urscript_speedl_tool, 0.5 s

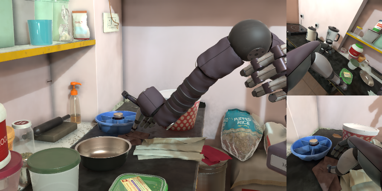R -26 392 1152, -39 82 43, 45 -23 86, 38, tips 15 15 140, 21 68 141, 4 69 141, -12 69 136, -27 72 121. L 205 75 481, -55 54 64, 77 4 63, 114, tips 15 24 137, 21 -109 141, 4 -109 141, -13 -110 136, -28 -111 118. Camera 439, 0 23 97, 100 0 0

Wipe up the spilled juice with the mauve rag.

speedl(in_tool([-0.017, -0.006, 0.035, 0.00, 0.00, 0.00]), a=5) # right
rq_move(170) # right
set_thumb([0.000, 0.000, 0.000]) # right
set_index([0.000, 0.000, 0.000]) # right
set_middle([0.000, 0.000, 0.000]) # right
set_ring([0.000, 0.000, 0.000]) # right
set_little([0.000, 0.000, 0.000]) # right
speedl(in_tool([0.000, 0.000, 0.000, 0.00, 0.00, 0.00]), a=5) # left
rq_move(0) # left
set_thumb([0.000, 0.000, 0.000]) # left
set_index([0.000, 0.000, 0.000]) # left
set_middle([0.000, 0.000, 0.000]) # left
set_ring([0.000, 0.000, 0.000]) # left
set_little([0.000, 0.000, 0.000]) # left
